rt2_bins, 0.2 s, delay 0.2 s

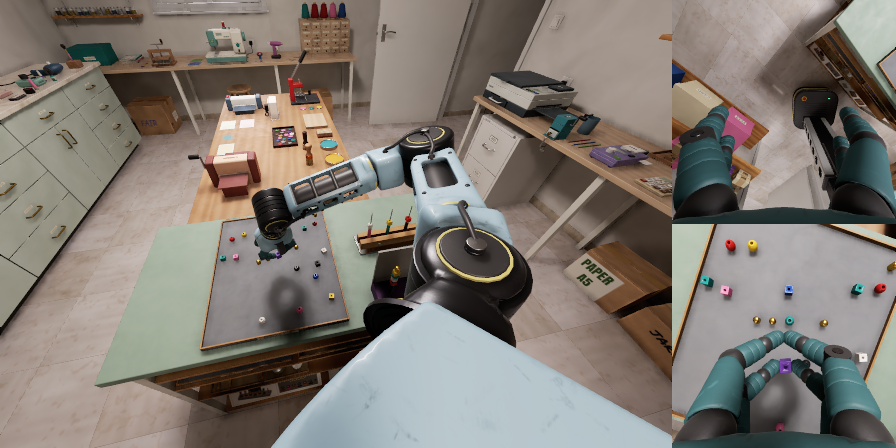R 475 -303 101, 35 -14 -92, -39 -92 -1, 0, tips 19 -7 131, 19 7 130, -19 15 131, -19 -12 131. L 402 319 359, 0 0 -100, 0 -100 0, 112, tips 19 66 131, 19 -66 131, -19 -66 131, -19 66 131. Base. Head -54 46. Camera 100 -66 620, 40 -57 -72, -81 -58 0

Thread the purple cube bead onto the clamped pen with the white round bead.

0 104 94 142 128 128 116 255 128 128 128 128 128 128 128 128 128 128 128 128 128 128 128 128 128 128 0 128 128 128 128 128 128 128 128 128 128 128 128 128 128 128 128 128
